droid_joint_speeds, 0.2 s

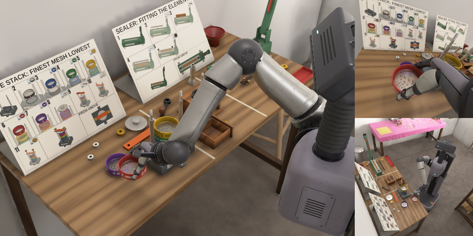R joints 131 2 42 106 74 62 -4, 543 18 126, 48 29 -83, 51 -86 0, 75, tips 13 -5 105, 20 83 105, 5 82 105, -9 36 47. Torso joints 701. Base. Camera 89 766 1054, 30 -70 -65, -92 -40 1

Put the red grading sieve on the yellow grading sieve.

[0.43, 0.32, 0.00, 0.56, 0.41, 0.40, 0.36, 0.26, 0.000, 0.000, 0.000, 0.000, 0.000, 0.000, 0.000, 0.000, 0.000, 0.000, 0.000, 0.000, 0.000, 0.000, 0.000, 0.00]
